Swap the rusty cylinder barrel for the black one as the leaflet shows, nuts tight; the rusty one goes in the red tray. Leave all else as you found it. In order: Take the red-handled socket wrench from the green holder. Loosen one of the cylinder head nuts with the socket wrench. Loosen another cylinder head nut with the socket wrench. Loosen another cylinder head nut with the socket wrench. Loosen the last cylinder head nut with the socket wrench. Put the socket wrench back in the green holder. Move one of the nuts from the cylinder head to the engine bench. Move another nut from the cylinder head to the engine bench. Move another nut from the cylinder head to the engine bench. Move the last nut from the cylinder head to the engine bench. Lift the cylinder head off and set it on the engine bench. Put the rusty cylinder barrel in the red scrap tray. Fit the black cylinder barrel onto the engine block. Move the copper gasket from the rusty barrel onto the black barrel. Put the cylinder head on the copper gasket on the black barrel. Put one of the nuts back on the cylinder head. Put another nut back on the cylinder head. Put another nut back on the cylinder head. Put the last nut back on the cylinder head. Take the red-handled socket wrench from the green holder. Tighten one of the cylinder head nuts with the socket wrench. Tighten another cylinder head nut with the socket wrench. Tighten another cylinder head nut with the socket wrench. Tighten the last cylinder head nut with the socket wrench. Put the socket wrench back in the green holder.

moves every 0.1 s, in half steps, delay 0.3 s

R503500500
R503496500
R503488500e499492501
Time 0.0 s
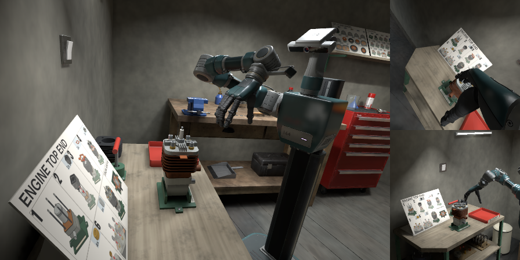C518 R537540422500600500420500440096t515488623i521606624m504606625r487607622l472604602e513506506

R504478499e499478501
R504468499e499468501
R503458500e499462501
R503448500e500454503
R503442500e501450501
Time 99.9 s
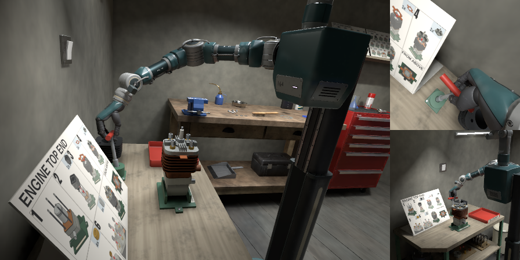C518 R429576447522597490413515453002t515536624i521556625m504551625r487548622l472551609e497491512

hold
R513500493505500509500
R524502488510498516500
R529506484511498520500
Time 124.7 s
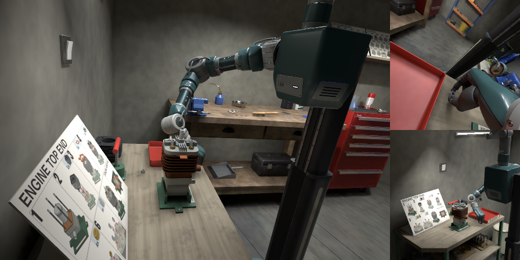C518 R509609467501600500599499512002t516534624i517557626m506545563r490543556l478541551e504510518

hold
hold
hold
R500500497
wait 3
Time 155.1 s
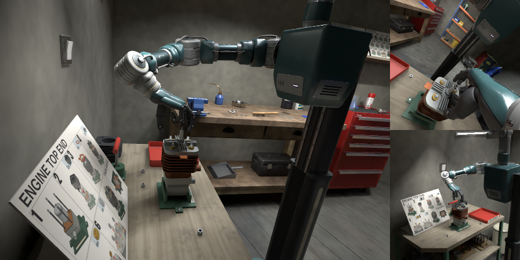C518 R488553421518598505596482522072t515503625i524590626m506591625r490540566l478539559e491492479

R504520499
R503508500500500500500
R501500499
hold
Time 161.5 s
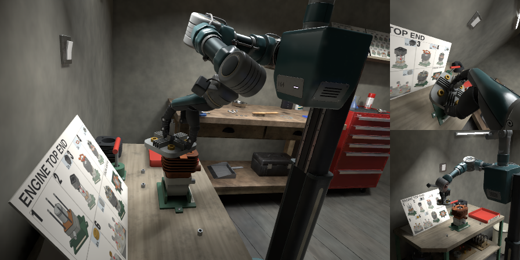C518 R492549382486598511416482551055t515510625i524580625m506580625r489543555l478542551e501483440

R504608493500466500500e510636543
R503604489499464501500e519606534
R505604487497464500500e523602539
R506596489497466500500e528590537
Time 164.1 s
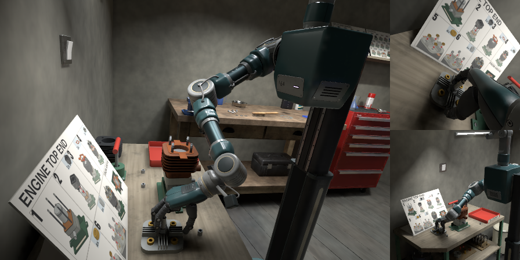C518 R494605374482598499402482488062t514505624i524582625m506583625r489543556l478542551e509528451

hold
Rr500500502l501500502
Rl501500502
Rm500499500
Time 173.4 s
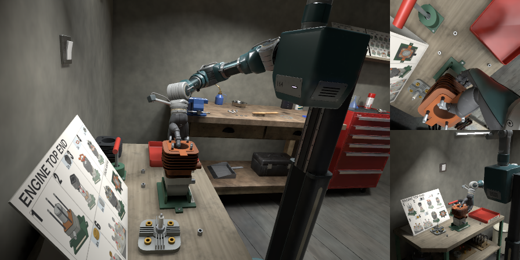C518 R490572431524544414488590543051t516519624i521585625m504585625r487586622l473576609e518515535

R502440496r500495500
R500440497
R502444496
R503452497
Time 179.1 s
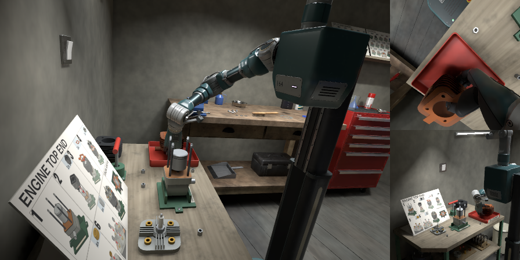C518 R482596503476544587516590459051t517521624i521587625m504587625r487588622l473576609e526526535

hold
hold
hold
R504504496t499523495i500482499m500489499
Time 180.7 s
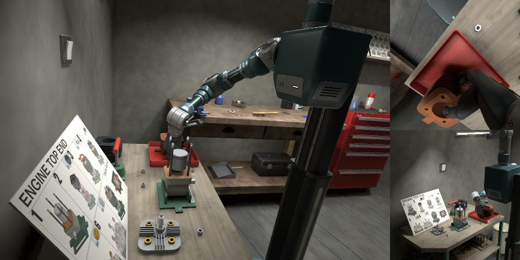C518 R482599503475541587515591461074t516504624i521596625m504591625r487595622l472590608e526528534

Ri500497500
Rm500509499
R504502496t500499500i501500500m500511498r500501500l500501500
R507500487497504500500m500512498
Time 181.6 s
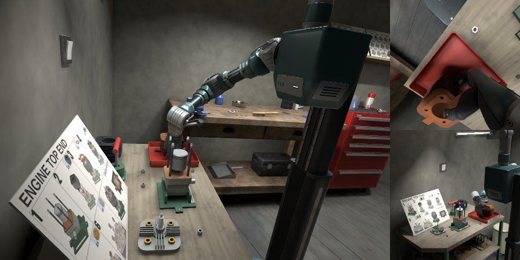C518 R483598500477544587513590458078t515502624i522592625m504598625r488592622l472592608e526528533

R498462477500492500500m500490501
R485466481500482500500m500489501
R463474488500464500500m500492500e484476504
R444478490500444500500m500496500
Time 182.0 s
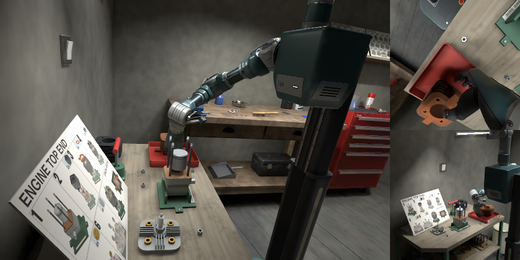C518 R485592494479545587511589456080t515502624i521592625m504602625r488592622l472592608e524528531

R425482494500428500500
R415484493499420499500
R408488494500416500500
R407498495499414501500
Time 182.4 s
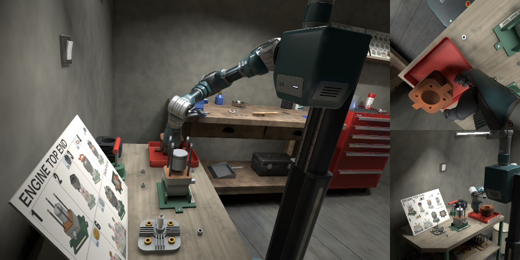C518 R475587491454546576524589462075t515502624i521592625m504592625r488592622l472592608e521523533

R405510497499412501500
R405516499499414499500
R412520498499422499500
R424518498499434501500e489482500
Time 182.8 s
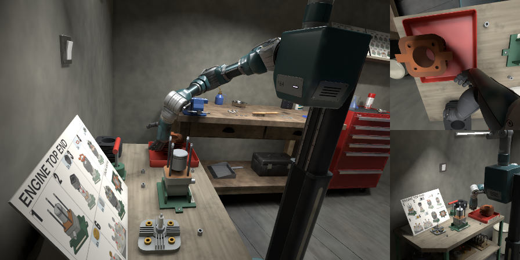C518 R454586488419546537542589482075t515502624i521592625m504592625r488592622l472592608e522517537

R448514498499452501500
R468506498500470500500
R487502498500484500500
hold
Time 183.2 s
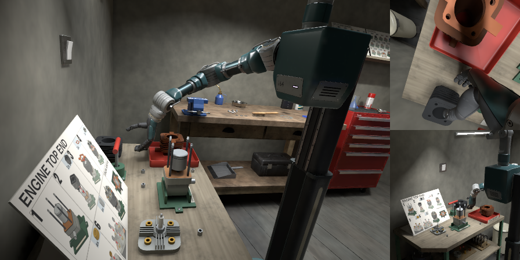C518 R437589486412546495546589503075t515502624i521592625m504592625r488592622l472592608e521514538

hold
hold
R496512496
R487524493
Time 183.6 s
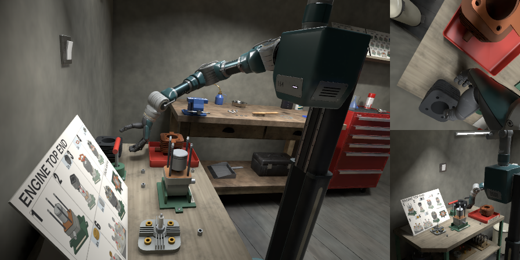C518 R432590486413546482545589509075t515502624i521592625m504592625r488592622l472592608e520513537

R482532490
R478532491
R476526492501500501500
R477518494
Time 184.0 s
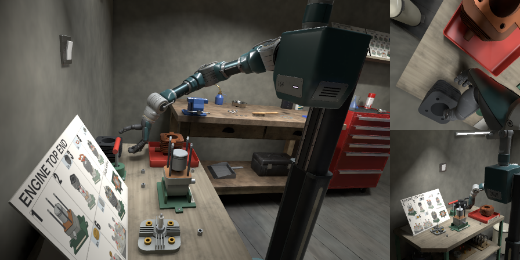C518 R431593485413546482545589509075t515502624i521592625m504592625r488592622l472592608e519515535

R477514494
R480510494
hold
R499502499
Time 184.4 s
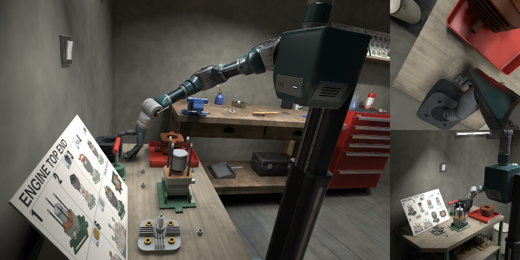C518 R425599484413546483545589509075t515502624i521592625m504592625r488592622l472592608e515519528

hold
Rm500503500
Rt500504500i500497500m500498500r500498500l500497501
Rt500506500i500494500m500495500r500496500l500495501
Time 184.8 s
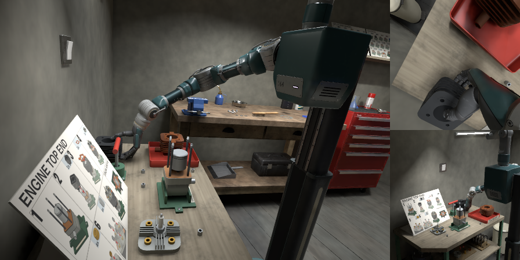C518 R423600483413546483545589509074t515502624i521592625m504590625r488592622l472592608e514519527

Rt500506500l500495501
Rt500506500i500495500m500495500r500496500l500498500
Rt500505500i500495500m500495500r500496500l499501499
Rt499505500i500495500m500495500r500496500l499503498
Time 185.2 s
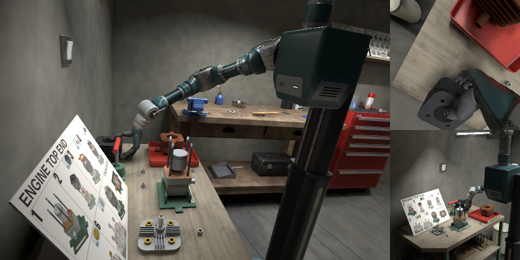C518 R423600483413546483545589509066t515506624i521587625m504587625r488590622l473586610e514520527

Rt499500500i500495500m500495500r500496500l499503498
Ri500495500m500499500r500495500l499503498
R503498497t501513500i500494500m500498500r500492500l499498498
Rt502528496i500489499m500495499l499496498
Rt503539491i500483497m500491498r500495499
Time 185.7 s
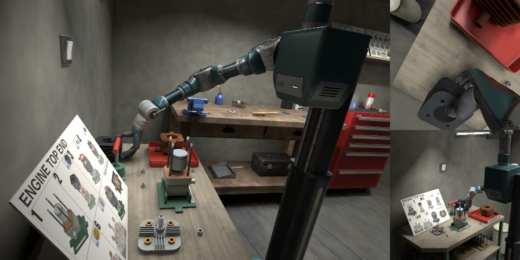C518 R423600483413546483545589509056t515510624i521581625m504581625r488584622l473582611e514520527

Rt503536491m500490498r500494499
Rt503535491i500481497m500488498r500494499l500499500
Rm500487498
hold
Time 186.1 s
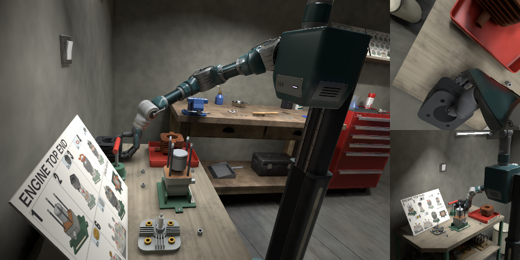C518 R423600483413546483545589510052t515514624i521580625m504581625r488582622l472578609e514520527

R504496499
R504486499
R504472499
R504454499i499479496
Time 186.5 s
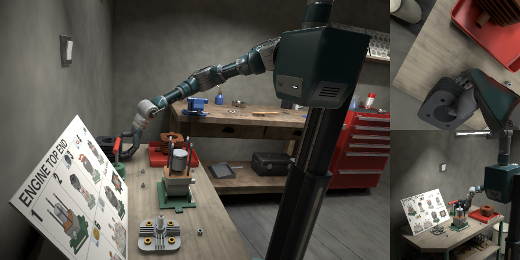C518 R423600483413547483546588510051t516515624i521580625m504581625r488582622l472577609e514519526

R501438499t502530493i499476496m500485497r500493499
R499434496t501531492i500477497m500485498r500496499
R502438496
R504460496
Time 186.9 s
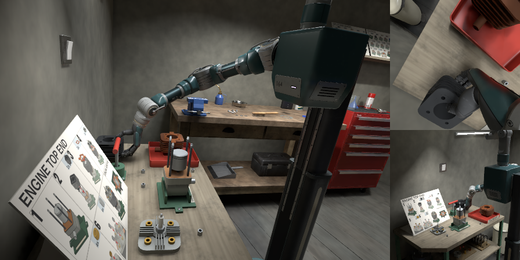C518 R423595484414548483547588510050t518519624i520585625m504585625r487585622l472577609e514517529

hold
Rt501529491r500495500
hold
R503486497
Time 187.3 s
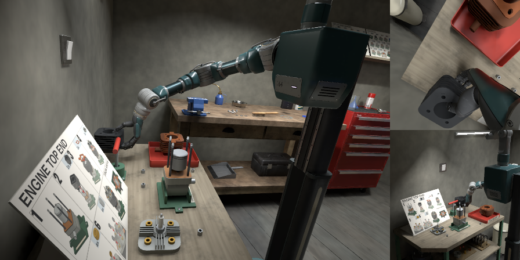C518 R423588483414548483547588510050t517521624i521586625m504586625r487587622l472577609e515514531

R504474496498494504500
R503456494498486504500r500496499
R500430492500476506500
R499408487500466506500
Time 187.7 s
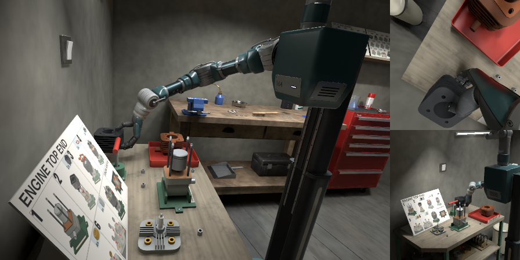C518 R423588483414548482547588510050t517521624i521587625m504587625r487587622l472577609e515514531

R495392486500460506500
R495388483498456507500e500458517
R498386480498452507500e500460514
R502388476497448506500e497466508
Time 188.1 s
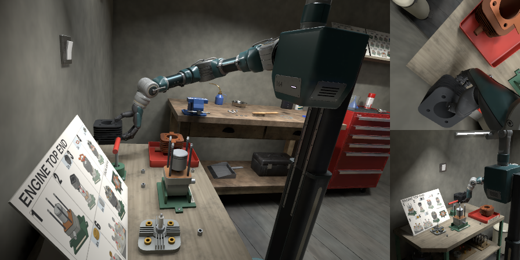C518 R422572481420548463543588521050t517521624i521587625m504587625r487588622l472577609e515507536

R513400468497440506500e496474504
R525412462497430506500e496480501
R538434456498426504500e493488496
R545452451497424506500e486496488
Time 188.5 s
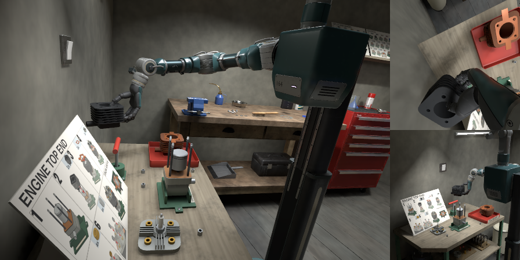C518 R423554476436548440535588533050t517521624i521587625m504587625r487588622l472577609e515501538

R552472447497424506500e486502486
R556482446496424504500e483508480
R559484443497424503500e479508473
R559486443496424501500e472504465
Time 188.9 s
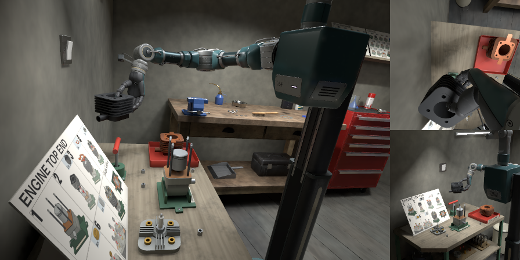C518 R433544464480548415509588547050t517521624i521587625m504587625r487588622l472577609e513498536

R559486440496424501500e468504458
R559486440496424501500e466504453
R559486438497424500500e463502444
R561488439497424500500e463504438
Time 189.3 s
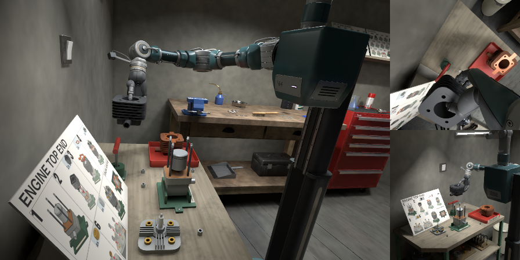C518 R447543453527548417482588545050t517521624i521587625m504587625r487588622l472577609e508498529

R561486436496424498500e465502434
R561488436497424497500e466498430
R562488435499424496500
R564486433499426496500
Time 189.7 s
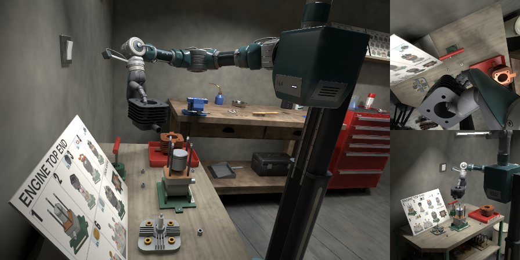C518 R460542441566548443461587529050t517521624i521587625m504587625r487588622l472577609e501499518

R566488433500426497500
R568488435500426497500e476488415
R562490440499432496500e480478419
R552494450499444496500e484472429
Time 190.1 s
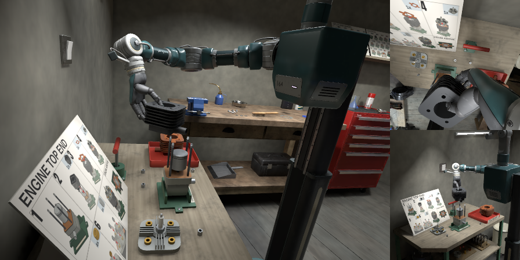C518 R472541430585548480453588508050t517521624i521587625m504587625r487588622l472577609e496498506

R532508470500464494500e491476450
R514518486502484496500e496492470
R503512497500496497500e498500483
hold
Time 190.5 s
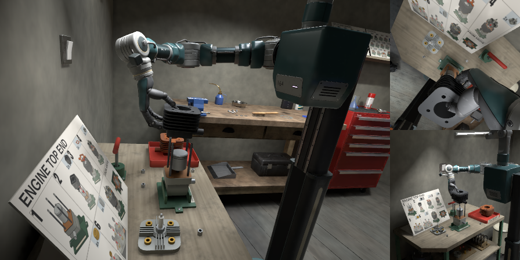C518 R485542420585548522454588486050t517521624i521587625m504587625r487588622l472577609e492493489

hold
hold
hold
hold
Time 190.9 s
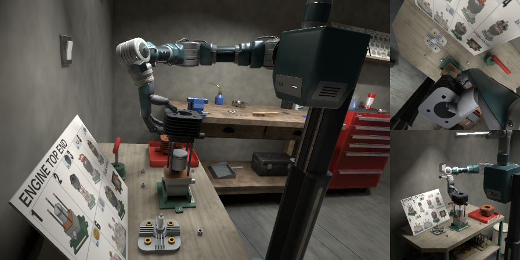C518 R485544420585548523454588484050t517521624i521587625m504587625r487588622l472577609e492493488

hold
R504490499
hold
hold
hold
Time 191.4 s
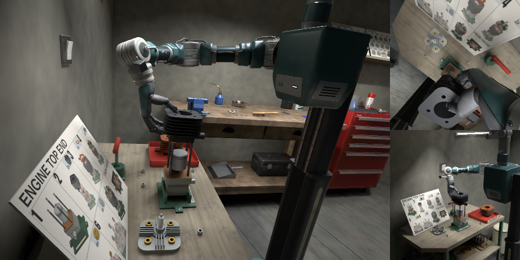C518 R485544420585548523454588484050t517521624i521587625m504587625r487588622l472577609e491493488

R501496499
R504498499
R506500497503500494500
R504500499
R501502499
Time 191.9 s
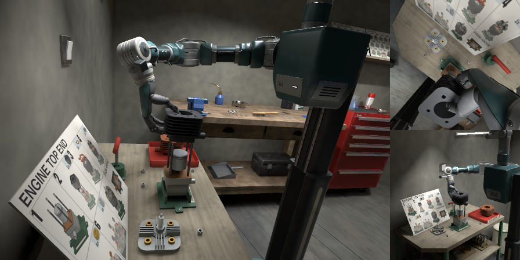C518 R485545420585548523454587484050t517521624i521587625m504587625r487588622l472577609e492494488

R501504499
R503506497
R504506499
R503502500
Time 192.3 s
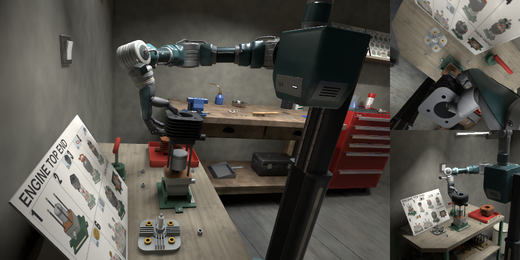C518 R485546420585547523455588485050t517521624i521587625m504587625r487588622l472577609e492495488

R501496499
hold
hold
R501500499502500496500
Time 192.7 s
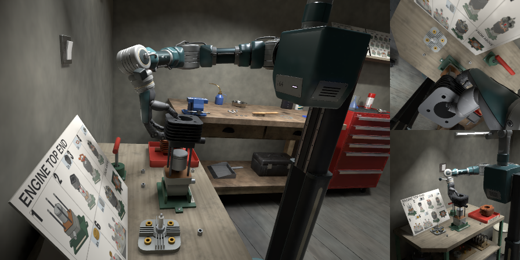C518 R485549420585547523455588485050t517521624i521587625m504587625r487588622l472577609e492496488

R501510499503498494500
R501520499
R503522497502500493500
R501522499502500493500
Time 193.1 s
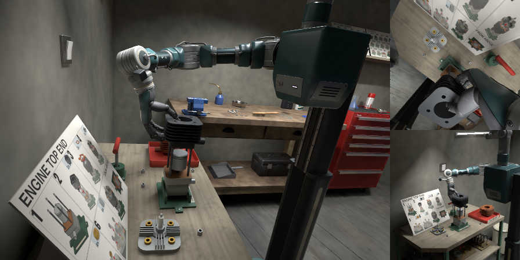C518 R485550420585547523455588485050t517521624i521587625m504587625r487588622l472577609e492496487

R501522499
R501526499
R504532499502498496500
R504536499
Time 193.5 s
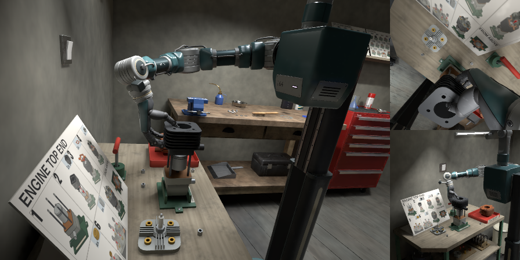C518 R485556420586545524457589485050t517521624i521587625m504587625r487588622l472577609e492499486

R504538499
R503538500
R503534500
R503528500
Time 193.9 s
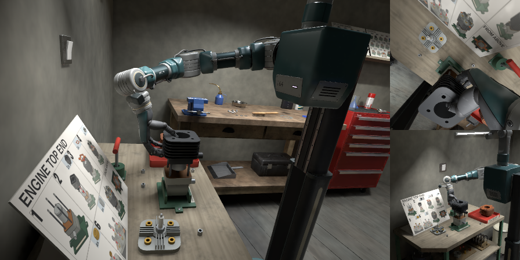C518 R485566420586545525458589485050t517521624i521587625m504587625r487588622l472577609e493504484

R504520499
R504516499
R504512499
R503504500
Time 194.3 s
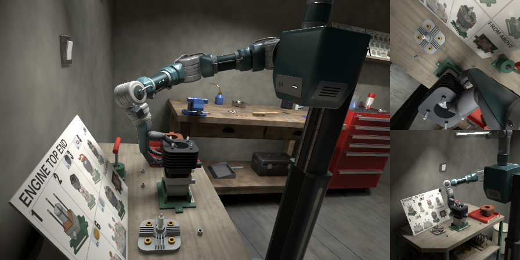C518 R485573420586545525458589485050t517521624i521587625m504587625r487588622l472577609e494508482

R504500502
hold
hold
R507506502501500499500t500515497i500487500m500492500r500498500
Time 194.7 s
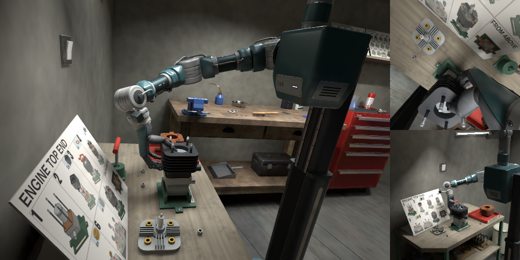C518 R485575420586545525458589485050t517521624i521586625m504586625r487587621l472577609e494509481

Rt500501500i500501500m500501500r500501500
Rt500501500i500502500l500501500
Rt500501500i500503500m500503500r500503500l500502500
R506504500501500499500t500499500i500502500m500503500r500503500l500503500
Rt500499500i500503500m500503500r500504500l500503500
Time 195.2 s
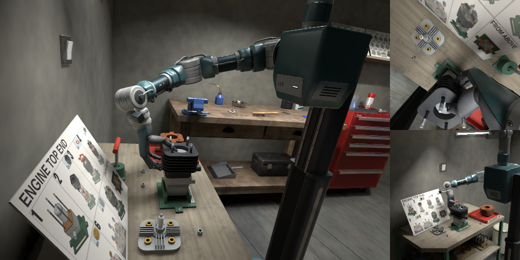C518 R485576420585546525457589485053t517518624i521587625m504586625r487587621l472577609e494509482

Rt499487500i500509500m500509500r500508500l500512499
R503500500t498484500i500509500m500509501r500505500l500512499
Ri500506500m500504500r500502500
Rt499496500i500501500m500498500r500498500
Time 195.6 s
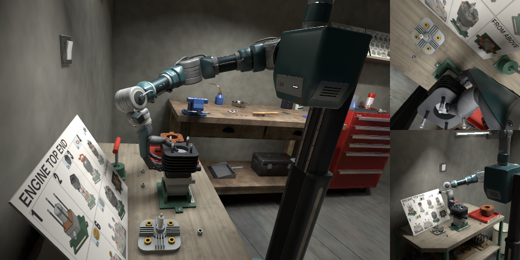C518 R486576420586545525457589485058t517516624i521589625m504589625r487591621l472580609e494509481

Rm500496500r500496500
Ri500499500m500496500r500496500
Rt500501500m500496500
Ri500498500
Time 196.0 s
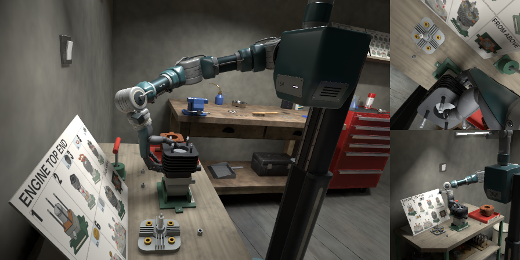C518 R486576420586545525458589485077t515502624i521596625m504594625r487593622l472592608e495509481

Ri500497500
R497496497500502500500i500496500
R487492495503506500500i500496500
R476486492503508500500i500498500
R472482491506508500500
R472476491504508502500
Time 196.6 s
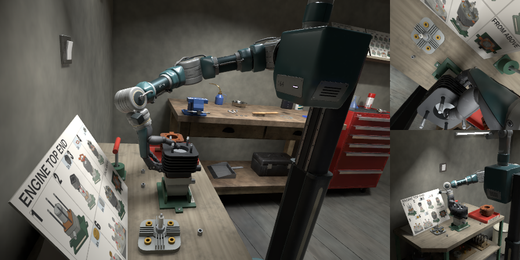C518 R485576420586545524458589486073t515503624i521592625m504590625r487591622l472592608e494509481

R475466491
R479462492
R482466495
R489476497
